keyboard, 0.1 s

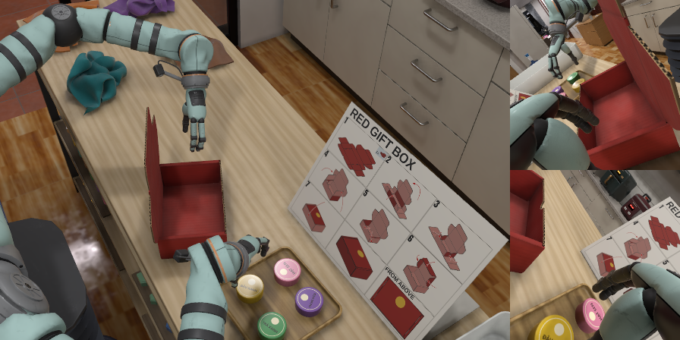R -11 949 617, 6 99 8, 57 -10 81, 73, tips 13 -3 104, 18 82 106, 4 82 106. L -148 924 952, -20 96 -17, -38 9 92, 61, tips 12 -3 104, 18 -76 105, 4 -76 105. Base. Camera 1897, 0 74 68, 100 0 0

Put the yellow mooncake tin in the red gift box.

R> f1 q4
